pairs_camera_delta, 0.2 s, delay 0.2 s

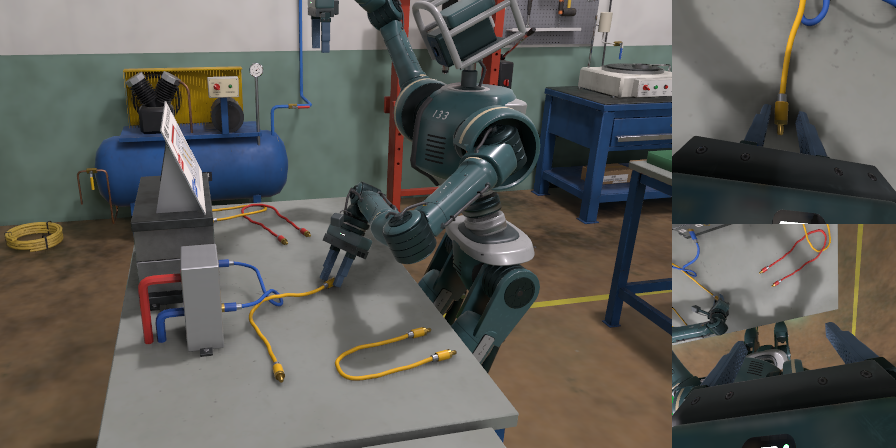R -40 -464 1611, -1 93 36, -23 -35 91, 110. L -11 128 1464, -39 92 0, -67 -29 69, 36. Base. Camera 1517, 1 -93 -36

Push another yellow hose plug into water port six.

R: position x=+0 y=+0 z=+0 | L: position x=+2 y=-25 z=-44 rotation rx=+0.2 ry=-7.6 rz=-2.8 | base forward=+0 left=+0 turn_left=+0.0
